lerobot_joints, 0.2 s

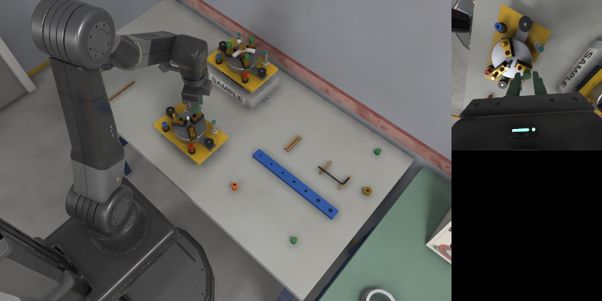R joints -21 27 101 0 52 -100, 460 82 138, 0 0 -100, 86 50 0, 25. Torso joints 487. Base. Camera 34 -464 1068, 35 35 -87, 69 -72 -1
{"j1.pos": -20.7, "j2.pos": 26.9, "j3.pos": 101.3, "j4.pos": 0.1, "j5.pos": 51.7, "j6.pos": -99.7, "grip.pos": 23, "t1.pos": 487.1, "forward.pos": 0.0, "left.pos": 0.0, "turn_left.pos": 0.0}

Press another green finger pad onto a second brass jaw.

{"j1.pos": -17.1, "j2.pos": 26.8, "j3.pos": 98.8, "j4.pos": 1.4, "j5.pos": 54.4, "j6.pos": -100.2, "grip.pos": 23, "t1.pos": 487.0, "forward.pos": 0.2, "left.pos": 0.0, "turn_left.pos": 0.0}
